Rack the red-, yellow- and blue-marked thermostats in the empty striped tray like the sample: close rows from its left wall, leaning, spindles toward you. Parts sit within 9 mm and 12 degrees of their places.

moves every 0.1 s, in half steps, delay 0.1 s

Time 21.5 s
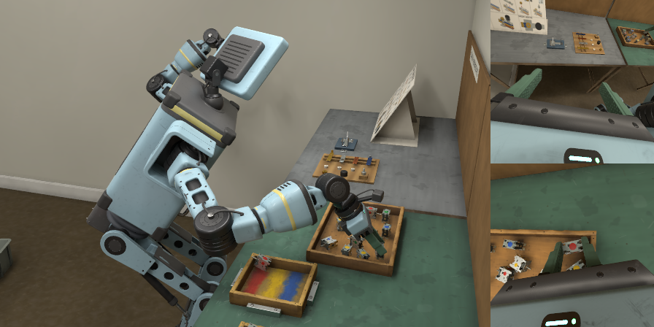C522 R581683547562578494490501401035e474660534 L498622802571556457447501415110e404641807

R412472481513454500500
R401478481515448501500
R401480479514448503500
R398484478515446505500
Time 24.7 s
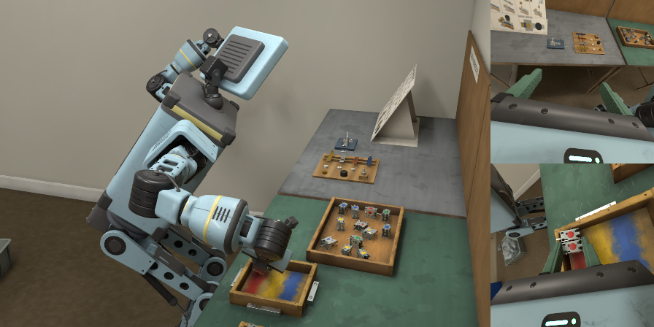C522 R503688539492572569587538470035e438633532 L498622802571556457447501415110e404641807

hold
hold
R502496499
R508480497
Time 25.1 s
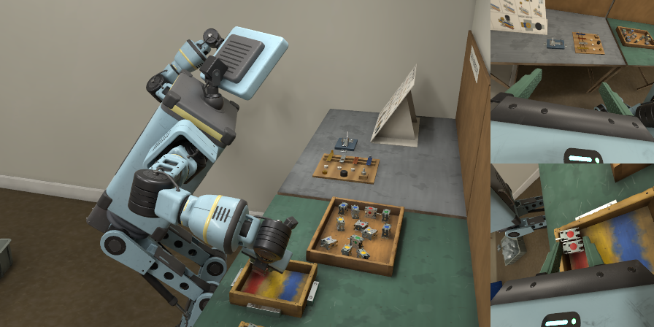C522 R502688539492573568587538470041e438633532 L498622802571556457447501415110e404641807

R516466496
R532464501
R550470507499500498500
R575474517497500497500
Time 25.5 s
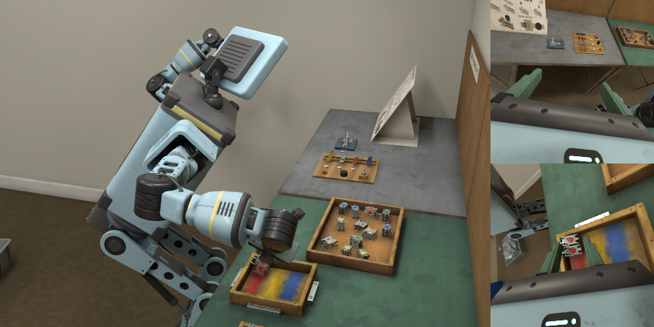C522 R508681539492573568587538469041e440635531 L498622802571556457447501415110e404641807

R599478525496500495500
R610484532495500493500
R612488538495502491500e605568513
R611488542495502491500e606546523
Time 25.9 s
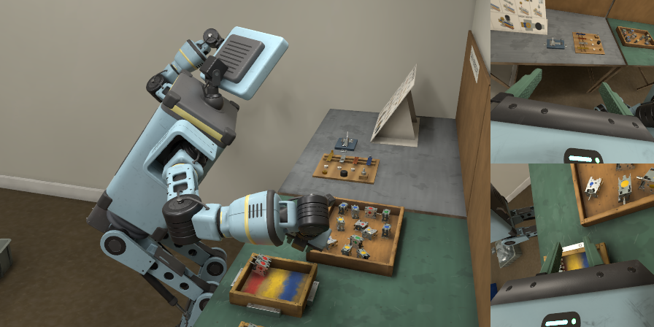C522 R530677544495575566589533468041e457650530 L498622802571556457447501415110e404641807

R611490547493500492500e605530532
R609494554493500492500
R604496558493500492500e588500538
R600498563492502490500e576494538
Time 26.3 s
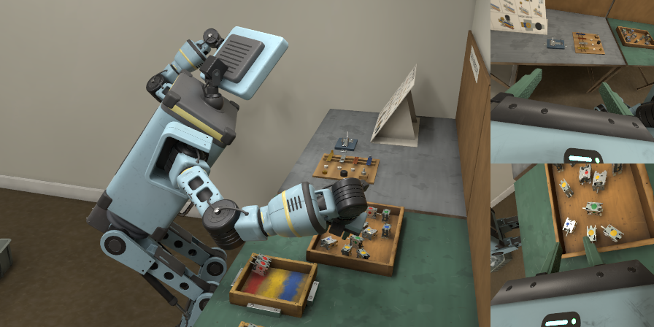C522 R554675555500578562591526467041e481658537 L498622802571556457447501415110e404641807

R596498569491502488500e573496541
R588502578492500490500e565498544
R583504587492500490500
R571506593491502488500
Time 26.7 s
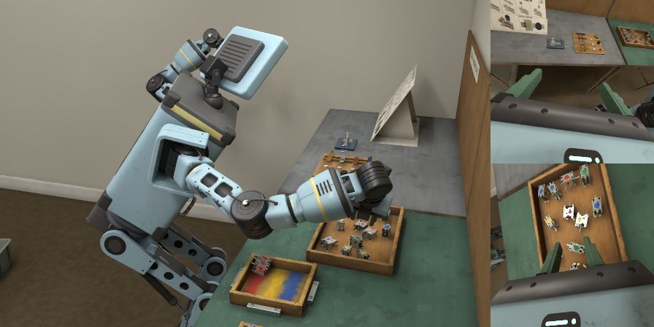C522 R575675572506582557592518465041e498656546 L498622802571556457447501415110e404641807

R560508599491502488500
R548510606491500488500
R536514610491500488500
R522520601492500490500
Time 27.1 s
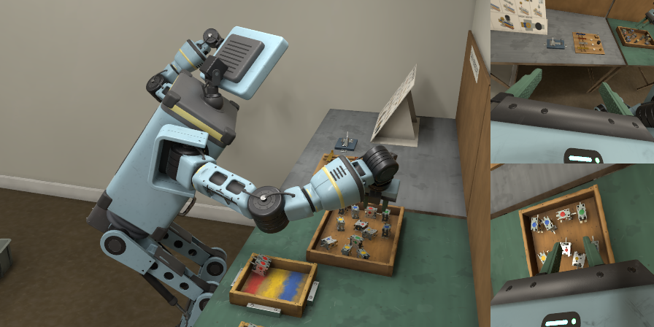C522 R588678597514585550593506464041e510658557 L498622802571556457447501415110e404641807

R512522585495500491500
R506520557
R501518532499500496500
R500512513
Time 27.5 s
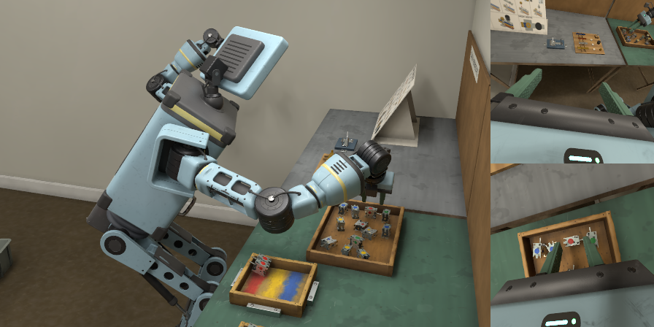C522 R590682610517586548593501464041e512661561 L498622802571556457447501415110e404641807

R500506504
hold
R500502500
hold
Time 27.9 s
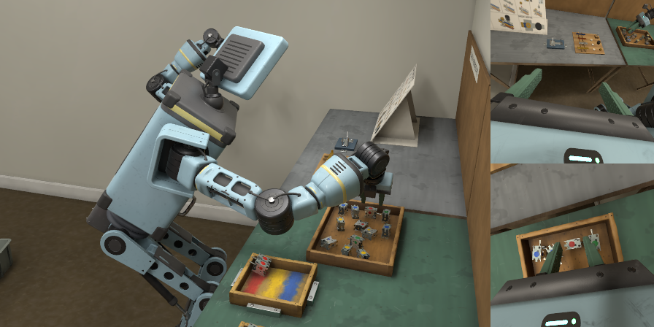C522 R590683612518586548593500464041e512662561 L498622802571556457447501415110e404641807

hold
hold
Re499492496
Re496478489
Re495468487
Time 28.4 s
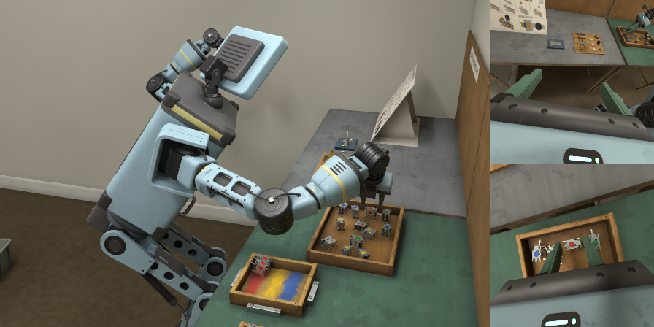C522 R590683612518586548593500464041e512661560 L498622802571556457447501415110e404641807

Re493466486
Re496464489
Re494466489
R500498500e495466491
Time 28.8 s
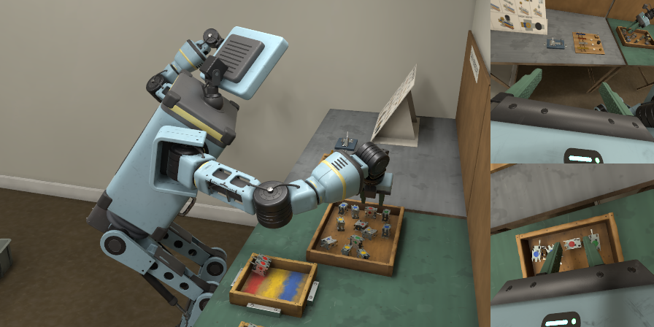C522 R590683611518586548593500464041e510654558 L498622802571556457447501415110e404641807

Re495466493
Re496466495
R500500500e497466497
Re497466499
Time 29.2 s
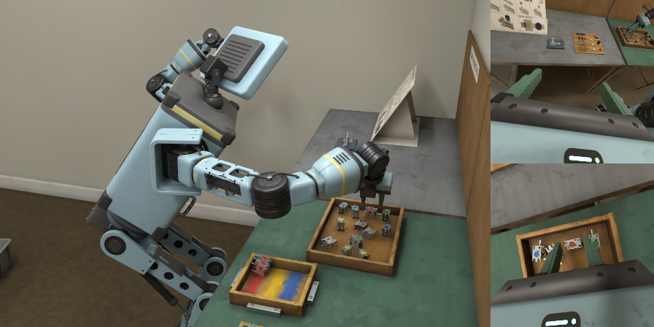C522 R590683611518586548593500464041e509647556 L498622802571556457447501415110e404641807

hold
hold
hold
hold
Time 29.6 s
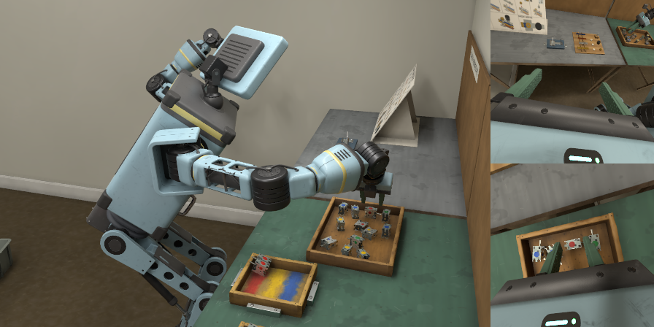C522 R590683611518586548593500464041e509642556 L498622802571556457447501415110e404641807

hold
Re497482499
Re496466500
Re499464503
Re498464505 Le495496498
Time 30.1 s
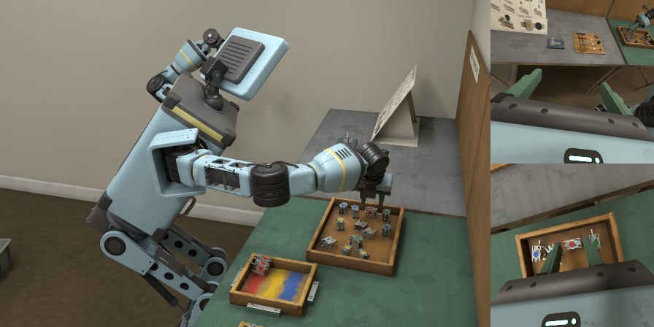C522 R590683611518586548593500464041e509639556 L498622802571556457447501415110e404641807

Re498468505
R498502501e498466507
Re499464509
R500500500e502470510
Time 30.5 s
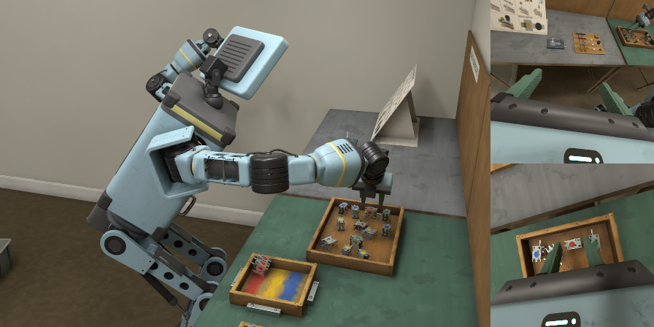C522 R590683612518586548593500464041e508629558 L498622802571556457447501415110e404641806

Re501478508
hold
hold
hold
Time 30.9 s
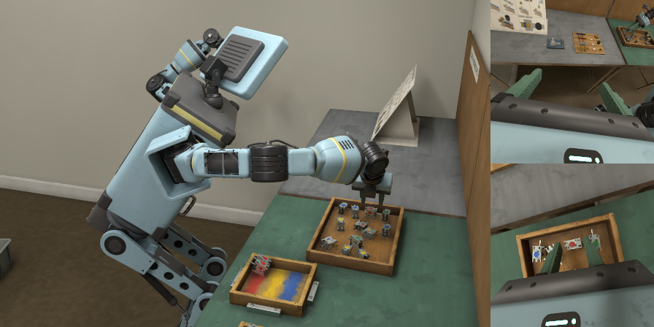C522 R590683611518586548593500464041e508626559 L498622802571556457447501415110e404641806

hold
R500496500498518501505
R500494500497536503500e486486490
R498492501495552504500
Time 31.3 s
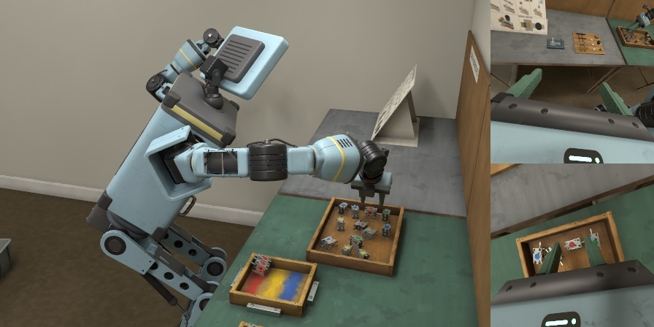C522 R590682612522586545589500455046e507625558 L498622802571556457447501415110e404641806

R501494502493564505500
R501496504493570505500
R501498502496574506500
R498498501496574508500e504454535
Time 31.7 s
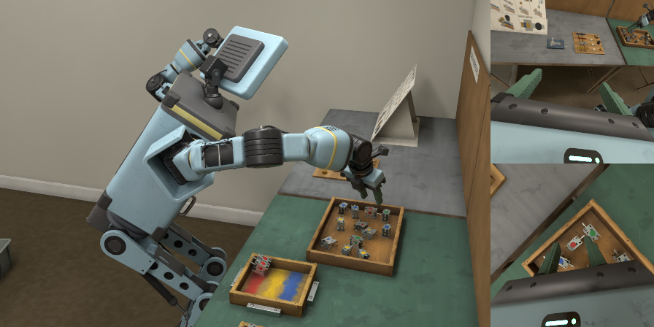C522 R590681612537589527558500419046e504617559 L498622802571556457447501415110e404641806

R498498501496574508500e514478531
R501500502498574507500e522502524
R501500502501576508500e530518523
R501500502501580508500e538530527
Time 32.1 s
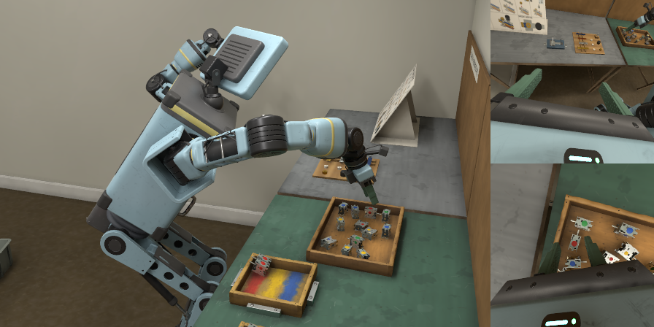C522 R590681612540591502506500400046e507611566 L498622802571556457447501415110e404641806

R501500502501580508500e539540526
R501502502503580508500e538534533
R501502502505580507500
R499502503505580507500
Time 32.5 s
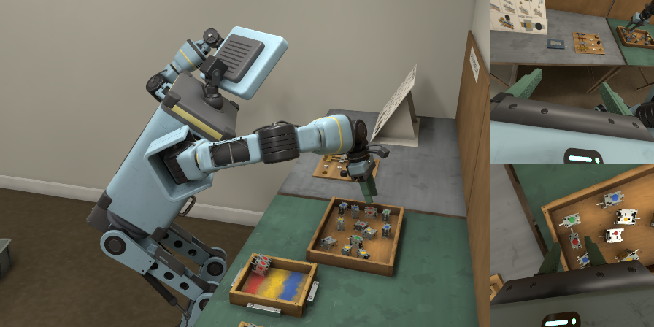C522 R590681613530594482447500415046e515618572 L498622802571556457447501415110e404641806

R501500502507580506500
R501502502507578506500
R501504502508578504500
R501504502507578502500
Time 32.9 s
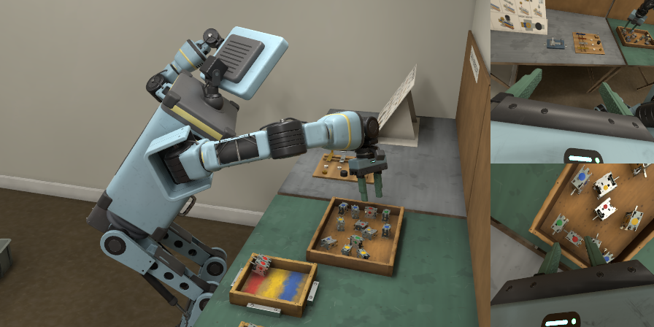C522 R590681613511596473408500460046e521620582 L498622802571556457447501415110e404641807

R499504503507578502500
R499504503509572501500
R500504500508564499500e511506519
R500504500504548499500
